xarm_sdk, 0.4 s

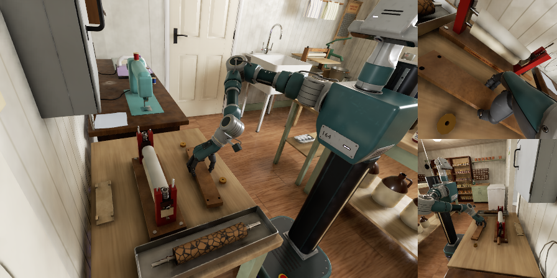R 471 -219 767, 0 0 -100, 99 -12 0, 52, tips 14 14 124, 23 81 126, 6 81 125, -10 40 59, -21 39 54. Base. Camera 765 343 1339, -40 -74 -55, -90 42 10
arm.set_servo_cartesian([471.2, -219.2, 767.5, 179.9, -0.3, 82.8])
arm.set_gripper_position(459)
arm.move_thumb(14.5, 14.2, 124.4)
arm.move_index(23.5, 80.9, 125.5)
arm.move_middle(5.8, 81.1, 125.3)
arm.move_ring(-9.7, 40.4, 59.1)
arm.move_little(-21.1, 39.5, 53.9)
base.move(0.0, 0.0, 0.0)

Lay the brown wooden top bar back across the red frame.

arm.set_servo_cartesian([495.3, -216.3, 848.9, 179.9, -0.1, 84.5])
arm.set_gripper_position(330)
arm.move_thumb(17.5, 48.2, 115.4)
arm.move_index(22.6, 62.9, 122.5)
arm.move_middle(5.9, 64.1, 121.3)
arm.move_ring(-9.8, 41.0, 57.3)
arm.move_little(-21.2, 40.8, 51.1)
